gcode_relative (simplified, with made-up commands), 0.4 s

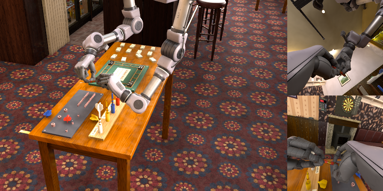R 432 -23 189, 15 46 -87, 98 4 19, 0, tips 14 37 108, 21 54 110, 5 45 62, -12 43 56, -28 40 51. L 409 19 205, 37 -91 -19, 1 21 -98, 0, tips 16 -40 124, 21 -53 125, 5 -53 125, -11 -40 60, -27 -38 55. Base. Camera 1235 1061 940, -63 -58 -52, -69 73 2

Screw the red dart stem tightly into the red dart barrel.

T1 M100 (thumb) 1.4 0.3 -0.1
T1 M100 (index) 0.0 -1.1 -1.7
T2 G91 G1 X2.2 Y1.2 Z-1.4 A25.5 B-38.2 C-22.7 S0.0
T2 M100 (ring) 0.0 -1.0 -1.5
T2 M100 (little) -0.1 -1.2 -2.3
